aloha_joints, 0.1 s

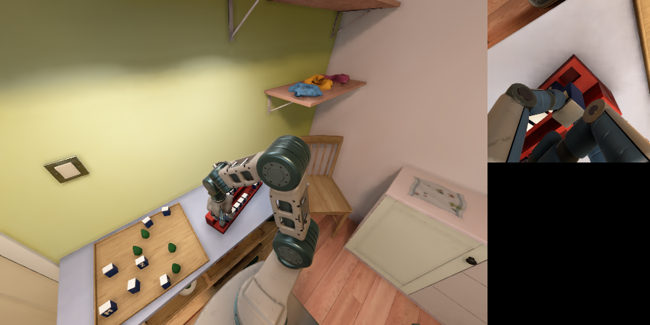R joints 79 -98 9 127 8 38 -4, 411 -95 915, 12 -8 -99, 95 31 9, 19, tips 0 -18 158, -23 0 98, 0 20 159, -21 0 125. Torso joints 591. Base. Camera 6 108 1576, 61 -50 -62, -64 -77 0
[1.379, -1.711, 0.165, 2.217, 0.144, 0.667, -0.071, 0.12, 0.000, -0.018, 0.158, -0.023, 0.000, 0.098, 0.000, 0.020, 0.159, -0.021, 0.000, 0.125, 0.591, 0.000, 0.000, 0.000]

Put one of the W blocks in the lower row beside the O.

[1.382, -1.715, 0.168, 2.224, 0.144, 0.651, -0.067, 0.02, 0.000, -0.010, 0.154, -0.023, 0.000, 0.098, 0.000, 0.008, 0.154, -0.021, 0.000, 0.124, 0.591, 0.000, 0.000, 0.000]
